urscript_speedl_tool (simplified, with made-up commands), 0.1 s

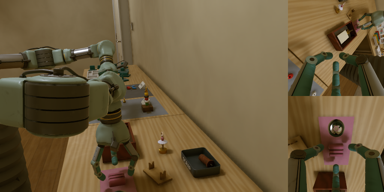R -105 404 661, 0 100 0, -94 0 33, 73, tips 0 -44 147, 39 22 147, -39 22 147. L -160 295 1072, 12 74 -66, 14 -67 -73, 20, tips 0 18 147, 16 -9 146, -16 -9 147. Camera 453, -2 28 96, 100 6 0

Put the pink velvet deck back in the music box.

right: speedl(in_tool([0.000, -0.002, 0.045, -0.02, 0.01, -0.01]), a=5)
right: rq_move(149)
right: set_thumb([0.000, 0.051, -0.010])
right: set_index([-0.064, -0.035, -0.015])
right: set_middle([0.064, -0.036, -0.015])
left: speedl(in_tool([0.000, 0.000, 0.000, 0.00, 0.00, 0.00]), a=5)
left: rq_move(218)
left: set_thumb([0.000, 0.000, 0.000])
left: set_index([0.000, 0.000, 0.000])
left: set_middle([0.000, 0.000, 0.000])
